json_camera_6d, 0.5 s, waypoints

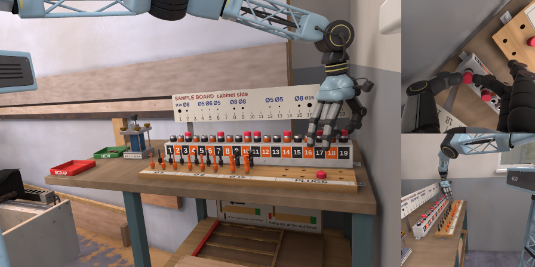R 420 1 848, 20 96 20, -92 25 -30, 18, tips 0 -23 158, 30 95 176, 0 18 160, -30 94 177. Base. Camera 311, -10 -97 -20
{"arm": {"position": [0.420, 0.001, 0.848], "rotation": [0.341, 0.119, -0.933, -0.919, 0.253, -0.303], "gripper": 0.018, "thumb": [0.000, -0.023, 0.158], "index": [0.030, 0.095, 0.176], "middle": [0.000, 0.018, 0.160], "ring": [-0.030, 0.094, 0.177]}, "base": [0.000, 0.000, 0.000]}

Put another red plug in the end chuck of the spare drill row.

{"arm": {"position": [0.419, 0.000, 0.847], "rotation": [0.341, 0.119, -0.933, -0.919, 0.253, -0.303], "gripper": 0.033, "thumb": [0.000, -0.032, 0.159], "index": [0.030, 0.105, 0.171], "middle": [0.000, 0.028, 0.160], "ring": [-0.030, 0.105, 0.171]}, "base": [0.000, 0.000, 0.000]}
